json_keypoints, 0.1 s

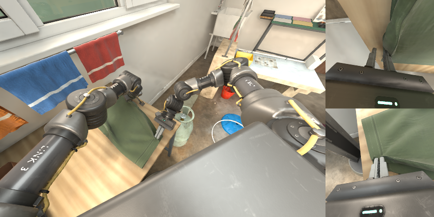R 358 -113 25, -33 63 -71, 88 47 0, 4. L 699 -58 26, 54 9 -84, -16 99 0, 20. Base. Head -25 53. Camera 118 -33 608, 55 -26 -79, -42 -91 0
{"right": {"points": [397.4, -188.2, 109.9, 347.3, -118.6, 25.0, 368.5, -107.4, 25.1]}, "left": {"points": [634.4, -68.5, 126.0, 696.0, -38.0, 25.7, 702.6, -77.6, 25.7]}, "base": [0.0, 0.0, 0.000], "head": [-0.436, 0.918]}

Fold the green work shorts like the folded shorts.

{"right": {"points": [400.6, -181.7, 109.7, 348.5, -113.5, 24.9, 371.2, -101.0, 24.9]}, "left": {"points": [635.5, -58.8, 126.0, 696.6, -27.5, 25.5, 703.6, -67.1, 25.5]}, "base": [0.3, 0.0, 0.001]}
